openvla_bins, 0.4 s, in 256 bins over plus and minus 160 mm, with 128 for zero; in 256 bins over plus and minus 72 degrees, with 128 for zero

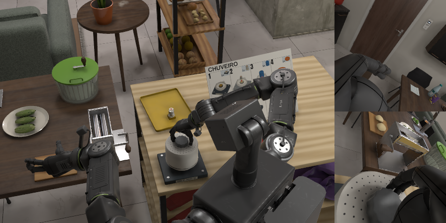R 59 116 1762, 5 75 66, -91 -23 33, 58, tips 12 4 105, 20 74 106, 6 74 106, -8 34 56, -18 33 50. L -349 117 1257, -61 -25 76, 74 -53 42, 81, tips 13 11 103, 20 -89 104, 5 -89 105, -8 -34 56, -18 -33 50. Base. Camera 1412, -3 -75 -66

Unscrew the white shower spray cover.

127 128 128 130 184 178 183 128 128 128 128 128 128 128 128 128 128 128 128 128 128 128 128 128 128 128 128 128 255 128 128 128 128 128 128 128 128 128 128 128 128 128 128 128 128 128 128
